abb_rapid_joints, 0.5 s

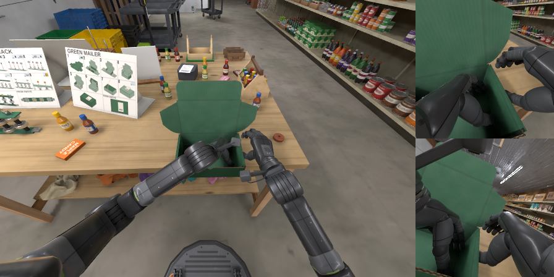R joints 0 21 -18 130 -8 -46 44, 466 -141 922, 63 28 -73, 77 -10 63, 52, tips 12 13 124, 21 80 125, 4 81 125, -12 81 122, -27 83 109. L joints 37 11 -55 108 13 -75 79, 449 -92 872, 3 -54 -84, -100 -6 0, 60, tips 14 -10 125, 21 -85 125, 4 -85 126, -12 -85 122, -27 -87 109. Torso joints 291. Base. Head 0 46. Camera 91 -1 1380, 67 0 -75, 0 -100 0
T_ROB_R: MoveAbsJ [0.3,21.4,-18.3,130.3,-8.0,-46.1,43.7], vmax, fine, tool0;
T_ROB_R: g_MoveTo 52.3;
T_ROB_R: Set_thumb [12.4,12.9,124.0];
T_ROB_R: Set_index [20.9,79.8,125.0];
T_ROB_R: Set_middle [4.2,80.6,125.4];
T_ROB_R: Set_ring [-12.3,81.1,122.0];
T_ROB_R: Set_little [-27.5,82.6,109.4];
T_ROB_L: MoveAbsJ [37.2,11.4,-55.3,108.3,12.8,-75.1,78.9], vmax, fine, tool0;
T_ROB_L: g_MoveTo 60.4;
T_ROB_L: Set_thumb [14.0,-9.7,125.0];
T_ROB_L: Set_index [20.6,-85.3,125.3];
T_ROB_L: Set_middle [4.2,-84.9,125.5];
T_ROB_L: Set_ring [-12.2,-85.3,121.9];
T_ROB_L: Set_little [-27.1,-86.7,109.4];
Set_torso [291.3];
Set_base [0.0,0.0,0.0];
Set_head [0.0,45.9];

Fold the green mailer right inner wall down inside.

T_ROB_R: MoveAbsJ [4.3,22.1,-22.2,129.7,-8.6,-50.3,39.4], vmax, fine, tool0;
T_ROB_R: g_MoveTo 52.0;
T_ROB_R: Set_thumb [19.5,13.3,124.9];
T_ROB_R: Set_index [20.9,80.0,125.0];
T_ROB_R: Set_middle [4.2,80.7,125.4];
T_ROB_R: Set_ring [-12.4,81.7,121.9];
T_ROB_R: Set_little [-27.5,83.0,109.1];
T_ROB_L: MoveAbsJ [39.0,7.2,-56.7,105.7,11.1,-77.9,79.3], vmax, fine, tool0;
T_ROB_L: g_MoveTo 59.9;
T_ROB_L: Set_thumb [15.5,-9.0,123.9];
T_ROB_L: Set_index [21.7,-83.6,125.2];
T_ROB_L: Set_middle [3.8,-85.0,125.5];
T_ROB_L: Set_ring [-12.1,-85.4,121.9];
Set_base [-0.1,0.0,0.0];
